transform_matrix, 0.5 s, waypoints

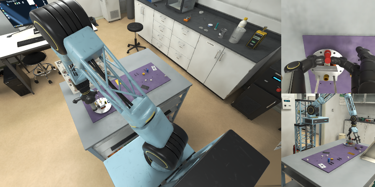R 640 147 64, 0 0 -100, 100 -6 0, 12, tips 0 -20 157, 30 95 176, 0 15 159, -30 95 176. Base. Camera 0 160 913, 49 -36 -80, -59 -81 0
matrix: 0.064 0.998 -0.004 0.640 0.998 -0.064 0.001 0.147 0.000 -0.004 -1.000 0.064; gripper: 0.012; thumb: 0.000 -0.020 0.157; index: 0.030 0.095 0.176; middle: 0.000 0.015 0.159; ring: -0.030 0.095 0.176
base: 0.000 0.000 0.000

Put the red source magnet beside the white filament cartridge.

matrix: 0.062 0.998 -0.001 0.640 0.998 -0.062 0.002 0.145 0.002 -0.001 -1.000 0.057; gripper: 0.000; thumb: 0.000 -0.012 0.153; index: 0.030 0.095 0.177; middle: 0.000 0.002 0.152
